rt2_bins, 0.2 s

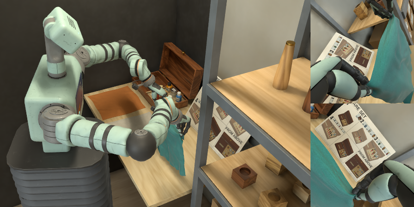R 495 -50 263, 0 0 -100, 86 51 0, 0, tips 7 35 105, 17 36 103, 8 46 107. L 413 142 263, -3 -5 -100, -97 24 1, 0, tips 13 -34 105, 19 -43 106, 3 -37 104. Base. Camera 313 -1149 1218, 5 81 -59, 100 -6 0

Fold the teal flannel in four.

0 121 126 116 127 128 131 255 128 128 128 128 128 128 128 128 128 121 124 116 135 133 125 255 128 128 128 128 128 128 128 128 128 128 128 128
